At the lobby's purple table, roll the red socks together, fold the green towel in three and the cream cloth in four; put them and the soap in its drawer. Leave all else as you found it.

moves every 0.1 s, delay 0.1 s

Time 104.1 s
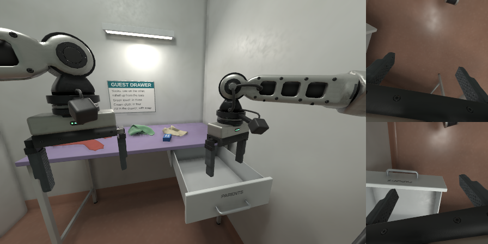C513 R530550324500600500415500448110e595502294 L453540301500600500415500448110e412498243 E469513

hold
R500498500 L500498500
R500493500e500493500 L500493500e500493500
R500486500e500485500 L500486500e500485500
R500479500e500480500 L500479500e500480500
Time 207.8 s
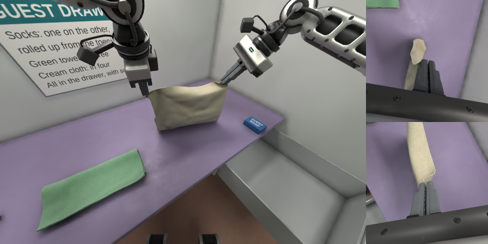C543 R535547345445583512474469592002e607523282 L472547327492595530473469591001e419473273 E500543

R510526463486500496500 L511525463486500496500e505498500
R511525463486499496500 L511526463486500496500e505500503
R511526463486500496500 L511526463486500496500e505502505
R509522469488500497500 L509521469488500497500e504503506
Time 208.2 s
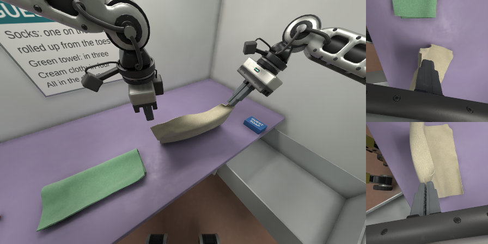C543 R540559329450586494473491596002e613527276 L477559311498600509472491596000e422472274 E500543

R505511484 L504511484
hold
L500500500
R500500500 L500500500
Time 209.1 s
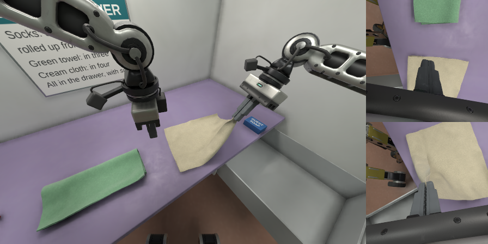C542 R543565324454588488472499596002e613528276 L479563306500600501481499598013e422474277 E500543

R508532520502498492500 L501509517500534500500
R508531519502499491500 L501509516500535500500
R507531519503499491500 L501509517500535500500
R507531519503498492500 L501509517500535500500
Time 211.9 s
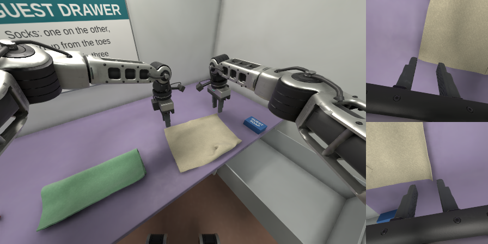C543 R543593372515599501462505593036e559532303 L481593348502600496538496408036e430519302 E500543

R500519499 L500519501
R500515500 L500515500
R500508500 L500508500
hold
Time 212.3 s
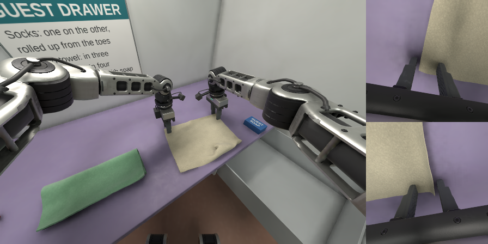C543 R543602371515599501462505592036e557537303 L482603348502600496538496408036e432525303 E500543

R500503500
R500503500500500500464 L500502500500500500464
hold
hold
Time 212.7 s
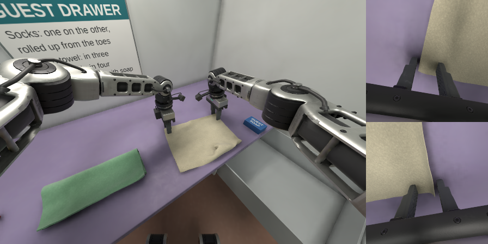C542 R543603372515599502462504593012e558537303 L482603348502600497538496408006e432525303 E500543

R500503500
hold
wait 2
R497484500503500502500 L497483501503500502500
R495465501507501504500 L494464501507501503500
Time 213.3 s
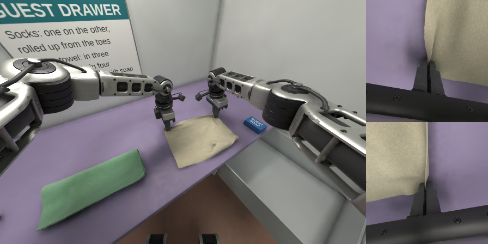C543 R542600371514599504462502593002e561535303 L481600348501600498538498408003e431522302 E500543

R495453500508501504500 L493453501509501503500
R493453500508501504500 L493454501508501503500
R491454501509501505500 L491455503508501504500e491467490
R490454501509501505500 L490454503510501504500
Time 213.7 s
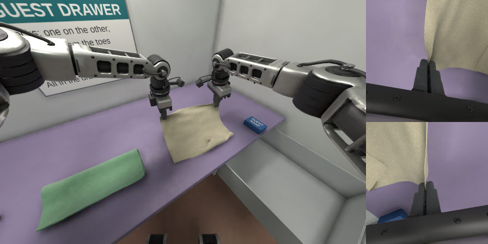C543 R539580371508598517464487592002e573525301 L478580349496599512536513408003e425508299 E500543

R489453501510501505500 L488453502511501504500
R487452501511501506500 L486453503511502505500
R486452501511501506500 L485452504511502505500
R486451502511501506500 L485451504512501505500
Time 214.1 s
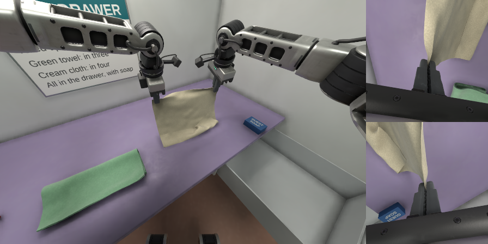C543 R533559372500595532467469589002e579516299 L472559351490595529532531411003e420496292 E500543

R485451502512501506500e505478494 L484451503512501504500
R485452501512501506500 L484451504512502504500
R485452501512501505500 L484451504512502505500
R486455502511501505500 L486455504511501505500e494481482
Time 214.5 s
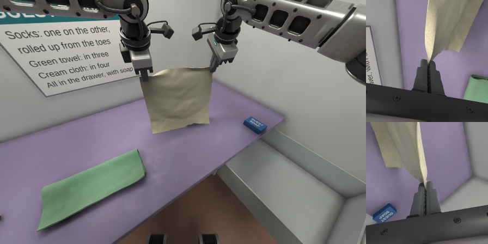C543 R527537372493587549472451583002e580507296 L465537352485587547528549417003e415487284 E500543

R491473501 L491473502507501503500
R498492500502500501500
R500500501 L500500501
hold
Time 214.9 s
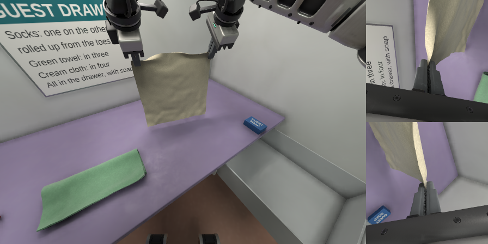C543 R525530373490584554474446580002e580505295 L463530353483584552526555420003e414484281 E500543

R500500500
hold
hold
hold
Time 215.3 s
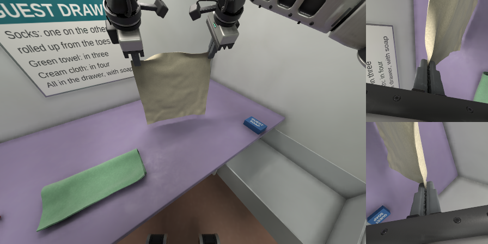C543 R524530373490584554474446580002e580505295 L463530353483584552526555420003e414484281 E500543

hold
hold
hold
hold
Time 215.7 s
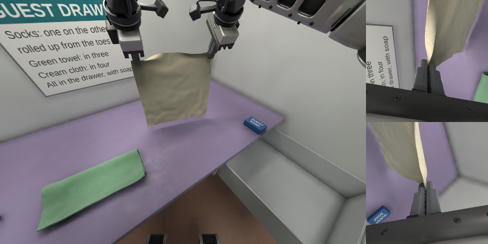C543 R525530373490584554474446580002e580505295 L463530353483584552526555420003e414484281 E500543

hold
hold
hold
hold
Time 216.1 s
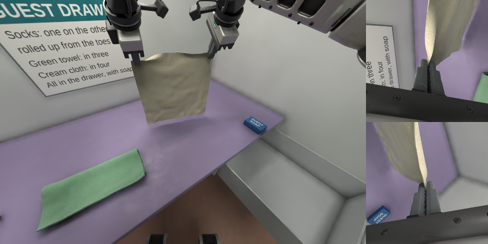C543 R525530373490584554474446580002e580505295 L463530353483584552526555420003e414484281 E500543

hold
hold
hold
hold
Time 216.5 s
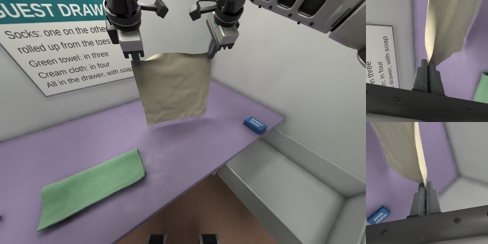C543 R524530373490584554474446580002e580505295 L463530353483584552526555420003e414484281 E500543

hold
hold
hold
hold
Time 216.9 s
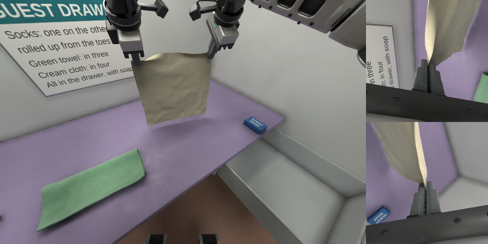C543 R525530373490584554474446580002e580505295 L463530353483584552526555420003e414484281 E500543

hold
hold
hold
R505509485497500500500 L505509485497500499500
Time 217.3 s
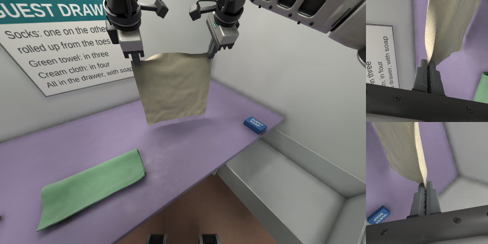C543 R525530373490584554474446580002e580505295 L463530353483584552526555420003e414484281 E500543

R511518470494500499500 L511519470493499498500
R514522463492500498500 L513522463491500497500
R513524462490500497500 L513523461490500497500
R512526462488500496500 L512525462489500497500
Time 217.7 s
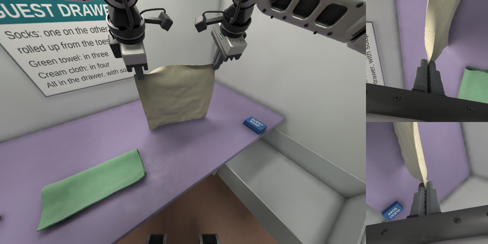C543 R530539358493589544472455585002e590507292 L468539337486590541528544414003e412485281 E500543

R512527462486500496500 L512526463487500496500e498504502
R512527462486500496500 L512526463486500495500e498505502
R512526462486500495500 L512526463486500495500
R513526463485500495500 L512526463486500496500
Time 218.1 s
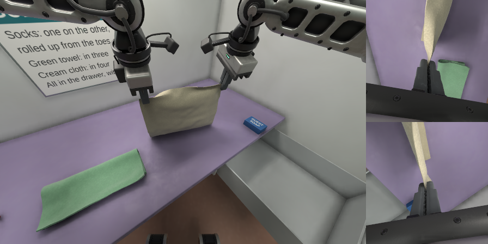C543 R535550341499597526470475592002e596511289 L473550321493597523530524408003e411487282 E500543

R513526463485501495500e509504495 L512525463486500496500
R512526463486500495500 L512526463486500495500
R512526463487500496500 L511526463487500495500
R512527463486500496500 L512526464487500496500
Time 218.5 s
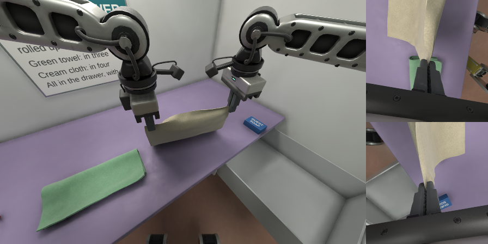C543 R540562325506600505469497595002e600514287 L478562304499600503531503405003e410493286 E500543

R512526463486500496500 L512525464486500496500
R512526463486500495500 L512525464486500495500e503514509
R511523466487500495500 L511524466488500495500
R507514479492500497500 L507515479492500498500
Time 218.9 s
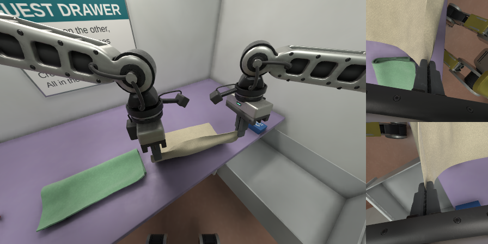C543 R545573309512598485470518594002e603519285 L484573289506598483531482407003e412499290 E500543

L502504493
hold
hold
hold
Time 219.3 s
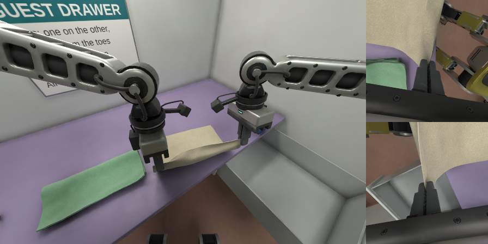C543 R546574307513598483470520593002e604520285 L484574287506598480531479407003e412500291 E500543

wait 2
R499499503 L499500503
R494496517501500501500 L494497517502500500500
R489494533503500502500 L488495533504500500500
R486497539504500502500 L486497539505500501500
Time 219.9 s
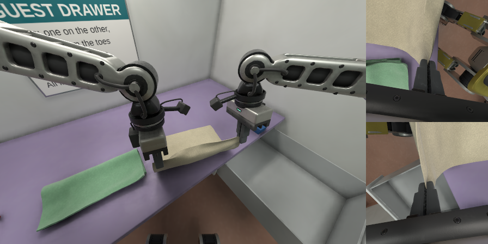C543 R545573310512598484470519593002e602519286 L483574290506598481530480407003e411500290 E500543

R487503538504500501500 L487502538504500501500
R488512535501500500500 L488511535501500500500
R489520533498500499500 L488520532498500499500e501514506
R490525530497499499500 L489526530497500499500
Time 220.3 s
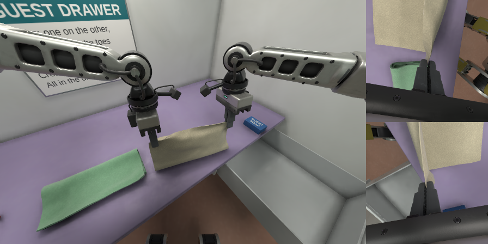C543 R538576329511598486470516594002e589522295 L477576308505599485531484406003e409505291 E500543

R491528527497499499500 L491527528497500499500
R492528524497500498500 L492527524497500499500
R493527521497500498500 L493526520497500499500
R494525517498500499500 L494524517498500499500
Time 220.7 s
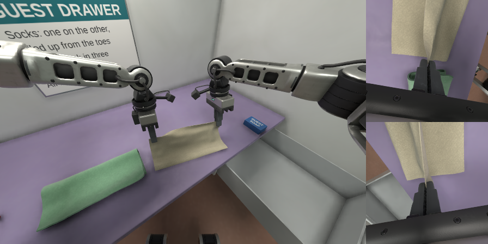C543 R535588340513597481470522593002e577528300 L473588320507598480530478407003e411514295 E500543

R495524514498500499500 L495523514498500499500
R496523512 L496523512498500499500
R496522511498500500520 L497521511498500499520
R498513507 L498513507
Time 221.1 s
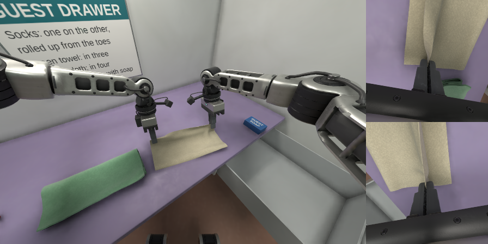C543 R532598346514597478470525592002e567534302 L471599326508597476530475408003e414521297 E500543

hold
hold
R500497502501500500500 L500497501501500501500
R496486509506499502500 L498485509506499502500
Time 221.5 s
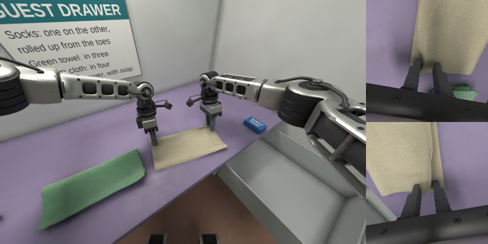C543 R532600348514596477470526592022e566535303 L470601327509597476530474408023e414522297 E500543

R492474514510497504500 L498473514511497503500
R490476509506492504500 L504476507510491502500
R489486500501486503500 L511486499507485500500e499482496
R489491496498484503500 L514491495505483500500e501485497
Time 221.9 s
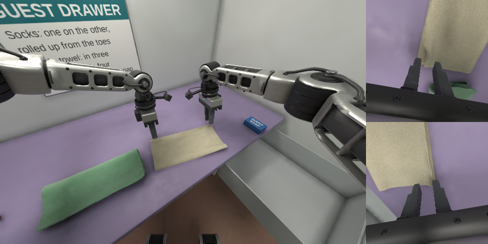C543 R529592352511599487461516590022e567530303 L471592331507599489539487409023e413513295 E500543

R490491495498484503500 L515491493505484499500e502488498
R489492495498483503500 L515492493505484499500
R488492495498483503500 L514492493505483499500
R489492495498484503500 L515491493505483499500
